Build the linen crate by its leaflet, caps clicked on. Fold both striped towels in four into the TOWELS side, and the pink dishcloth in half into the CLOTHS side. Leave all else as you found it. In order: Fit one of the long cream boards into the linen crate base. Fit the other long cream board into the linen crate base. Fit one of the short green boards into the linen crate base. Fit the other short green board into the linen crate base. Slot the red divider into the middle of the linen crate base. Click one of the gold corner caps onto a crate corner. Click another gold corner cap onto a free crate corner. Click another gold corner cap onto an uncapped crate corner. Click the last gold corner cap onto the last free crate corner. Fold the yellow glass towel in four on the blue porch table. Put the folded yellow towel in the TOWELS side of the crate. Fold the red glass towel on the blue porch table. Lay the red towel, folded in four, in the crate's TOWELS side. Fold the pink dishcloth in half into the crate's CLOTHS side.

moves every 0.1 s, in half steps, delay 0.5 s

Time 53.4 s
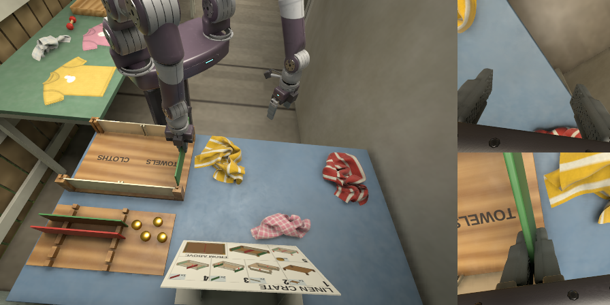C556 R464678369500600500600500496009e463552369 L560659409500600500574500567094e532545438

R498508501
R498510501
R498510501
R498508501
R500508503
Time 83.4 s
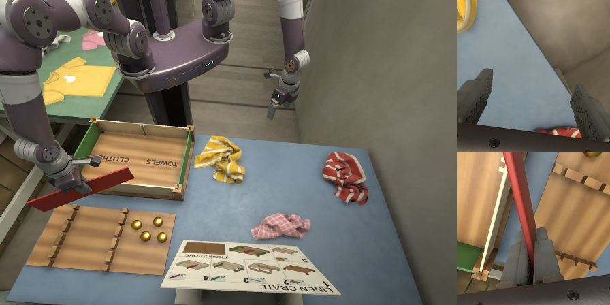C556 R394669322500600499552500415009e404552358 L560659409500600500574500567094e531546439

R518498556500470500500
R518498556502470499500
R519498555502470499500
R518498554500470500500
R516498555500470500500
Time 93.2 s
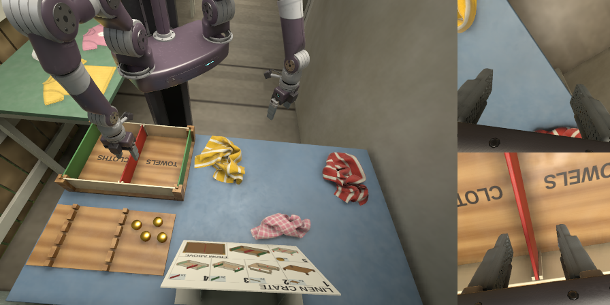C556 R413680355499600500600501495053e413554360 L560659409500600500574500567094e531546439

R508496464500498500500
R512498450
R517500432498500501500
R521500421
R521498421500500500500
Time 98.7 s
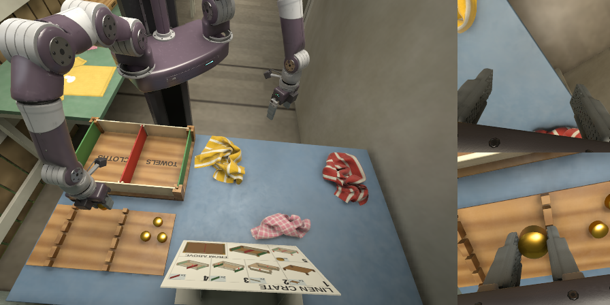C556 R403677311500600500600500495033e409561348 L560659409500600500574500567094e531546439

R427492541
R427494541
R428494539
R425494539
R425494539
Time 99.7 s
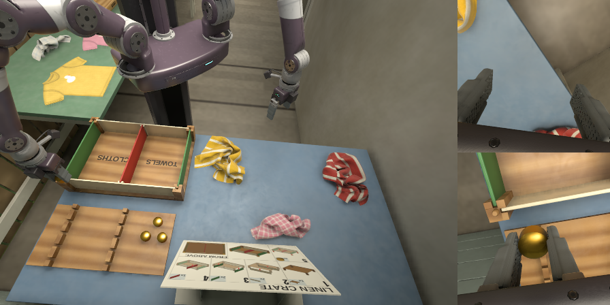C556 R362673331500600500600500496033e382557362 L560659409500600500574500567094e531546439

hold
hold
R501504502
R501514502
R501522504
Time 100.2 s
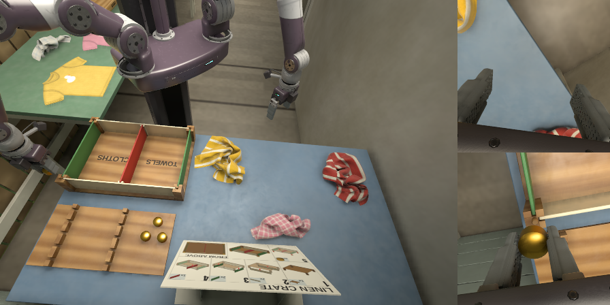C556 R353673336500600500600500495033e377558365 L560659409500600500574500567094e531546439

R501526504
R501526502
R501526502
R503520503
R503512503
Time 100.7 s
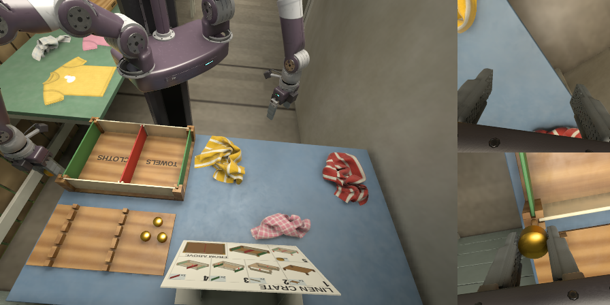C556 R353676336500600500600500495033e376560364 L560659409500600500574500567094e531546439

R501506504
R500500503
hold
hold
R500498503
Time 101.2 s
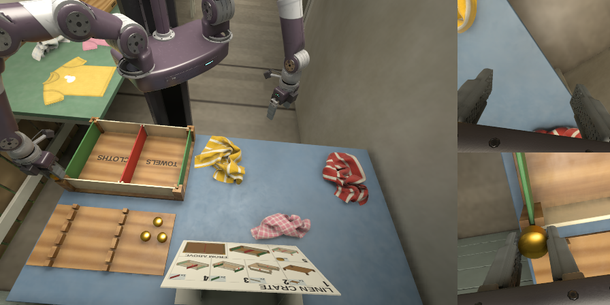C556 R354683336500600500600500495033e375565363 L560659409500600500574500567094e531546439

R500502503
R500504503
R501504502
R501504502
R501504504
R501504504
R500504503
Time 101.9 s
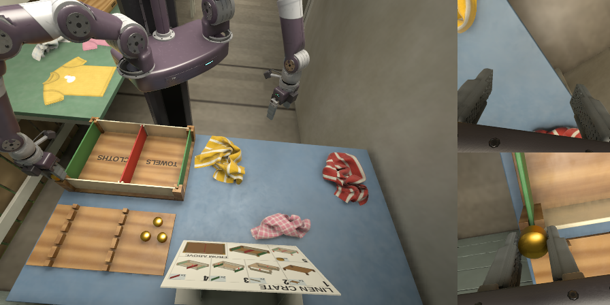C556 R353684336500600500600500495033e375566362 L560659409500600500574500567094e531546439

R501504502
R501506502
R501504502
R501504502
R501498502
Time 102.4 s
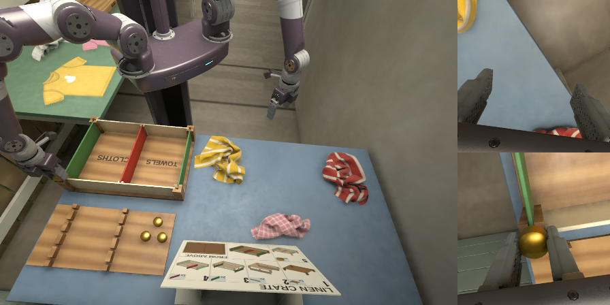C556 R354686336500600500600500495033e375568362 L560659409500600500574500567094e531546439

hold
hold
hold
hold
hold
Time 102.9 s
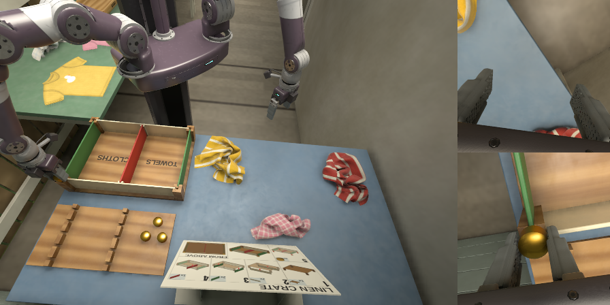C556 R353687336500600500600500495033e374569362 L560659409500600500574500567094e531546439

hold
R501502502
R501508502
R501512502
R501514502
R503516503
R503518503
hold
R503516503
R503518503
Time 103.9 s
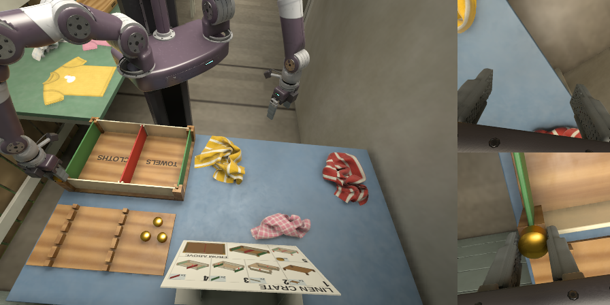C556 R353687336499600500600501495033e374569362 L560659409500600500574500567094e531546439

hold
R503518503
hold
hold
R501506502
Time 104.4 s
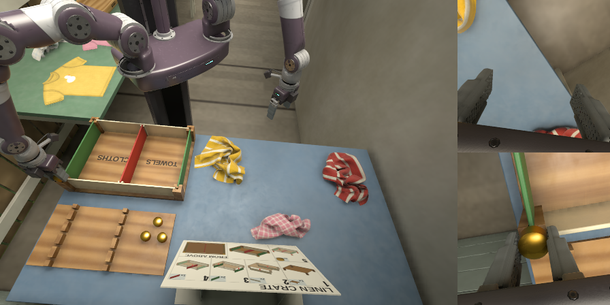C556 R353688336499600500600501495033e374570362 L560659409500600500574500567094e531546439

R503510503
R503512503
hold
hold
hold
R503508503
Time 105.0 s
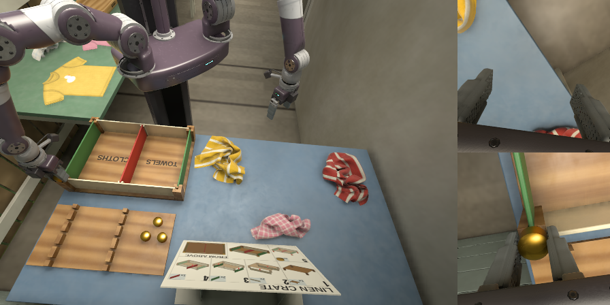C556 R353688336499600500600501495032e374570362 L560659409500600500574500567094e531546439

R503504503
R503502503
R503500503
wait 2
R503496503
R503494503
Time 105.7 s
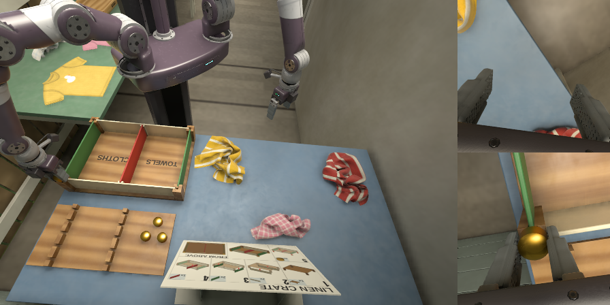C556 R353688336499600500600501495032e374569362 L560659409500600500574500567094e531546439

R503492503
hold
hold
R503496503500500500500
hold
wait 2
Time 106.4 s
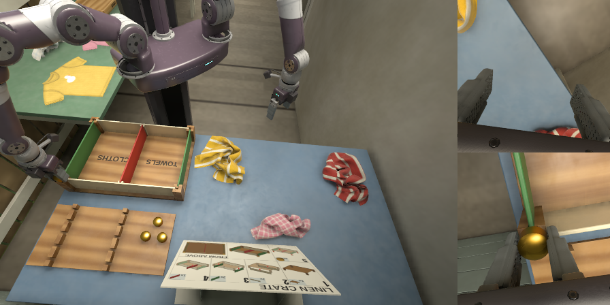C556 R353688336499600500600501495032e374569362 L560658409500600500574500567094e531546439

R503496503500500500521
hold
hold
hold
hold
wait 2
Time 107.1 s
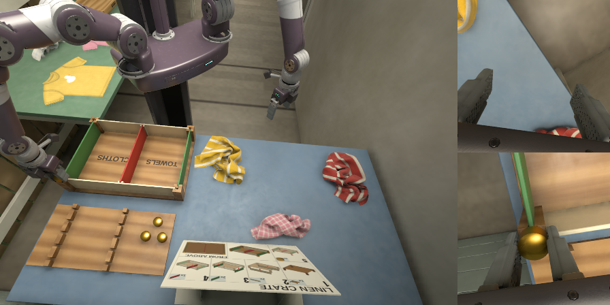C556 R354688336499600500600501495052e374569362 L560659409500600500574500567094e531546439

R500498503
hold
hold
R500476503
R503452500500500497500
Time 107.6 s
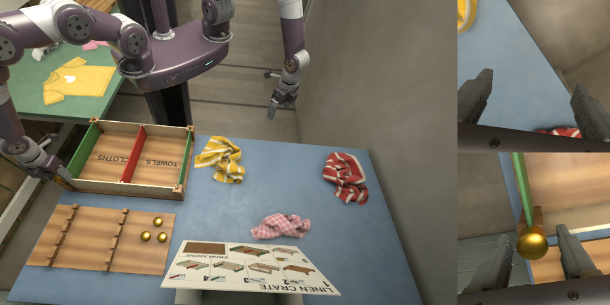C556 R354688336499600500600501495053e374569362 L560659409500600500574500567094e531546439

R519442491
R538444483
R557466471
R572492461
R578504458
R579506460
R578504461
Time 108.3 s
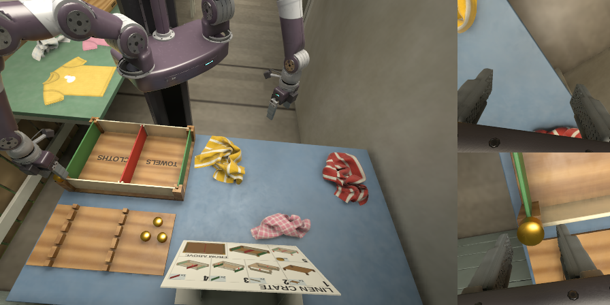C556 R356678335500600500600500495053e379560363 L560659409500600500574500567094e531546439

R578502461
R578502461
R579504460
R579504460
R578504461
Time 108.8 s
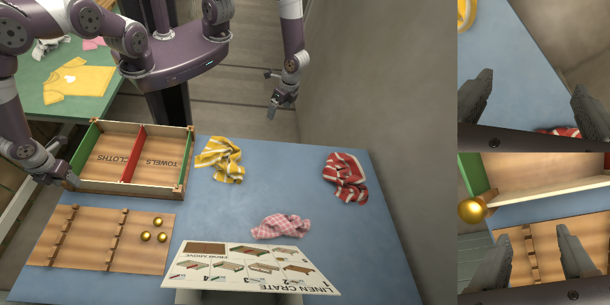C556 R377677324500600501600500495053e393560355 L560659408500600501574500567094e531546439

R576502460
R578504461499498498500
R579504460
R578502461
R578502461
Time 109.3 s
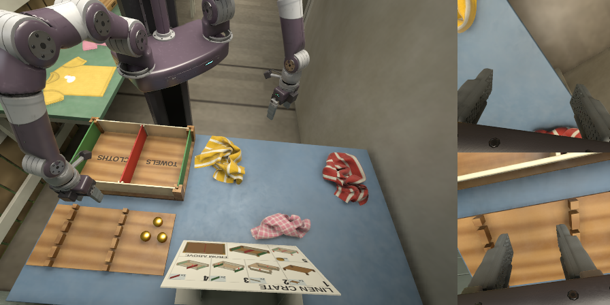C556 R398678312500600501600500495053e407562348 L560659409500600500574500567094e531546439

R578504461
R576514462
R567524465
R545550476
R523570490
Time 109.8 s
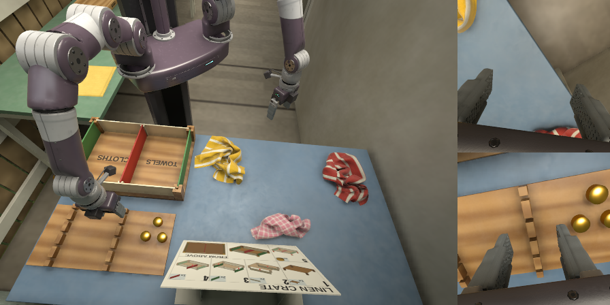C556 R420679301500600500600500496053e421568343 L560659409500600500574500567094e531546439

R507564499
R501544502
R500522503
hold
hold
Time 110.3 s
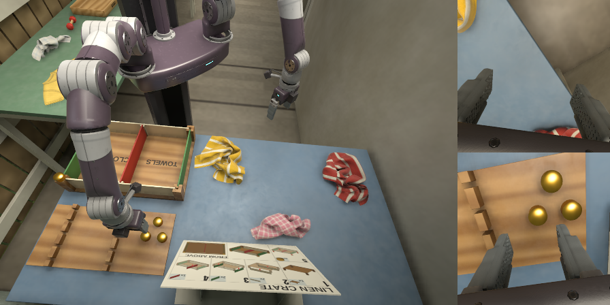C556 R437688292501600501600499496053e431584340 L560659409500600500574500567094e531546439

R497506503
R497516503
R498524501
R498528501498502501500
R498532501
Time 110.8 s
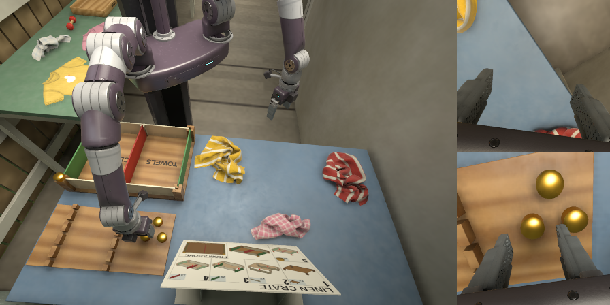C556 R438697292501600500600499496053e431589339 L560659409500600500574500567094e531546439

R498530501498500501500
R500524503
R500516503
hold
hold
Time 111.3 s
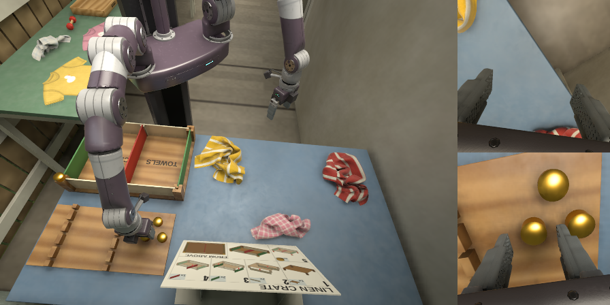C556 R437703291501600500600499495053e431597339 L560659409500600500574500567094e531546439

R500498503
hold
R500498503500500500460
R500496503500500500460
R500496503500500500460
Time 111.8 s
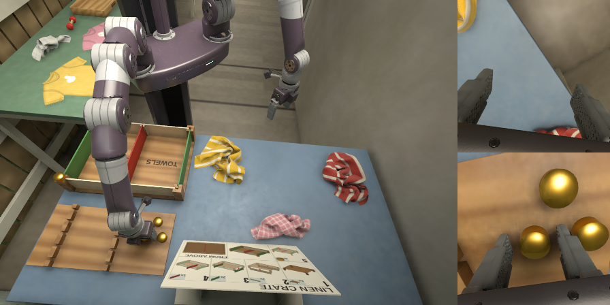C556 R437708291500600500600500496053e431601339 L560659409500600500574500567094e531546439

R500498503500500500490
R500498503500500500490
R500496503498500501490
hold
R500498503500500500500
hold
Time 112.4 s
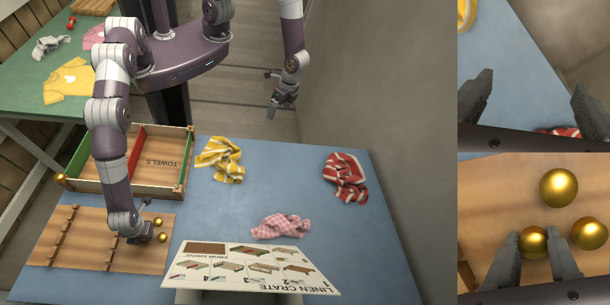C556 R437708291500600500600500496033e431601339 L560659409500600500574500567094e531546439

hold
R501476502
R500452503
R498430507
R492420515
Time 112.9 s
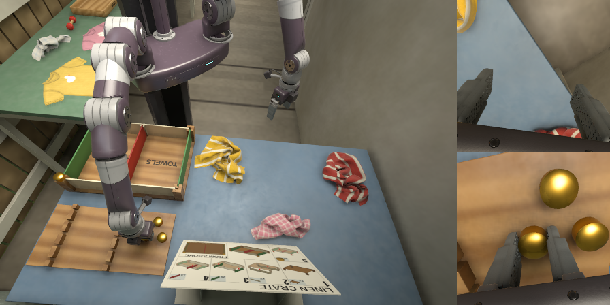C556 R437708291500600500600500496033e431601339 L560659409500600500574500567094e531546439

R481422530
R472428544
R467436553
R464442559
R459452563
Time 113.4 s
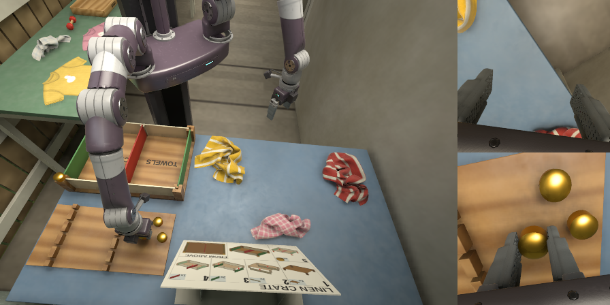C556 R437697292500600499600500496033e430587340 L560659409500600501574500567094e531546439

R453458565
R450470568
R446482569
R443490569
R443494569
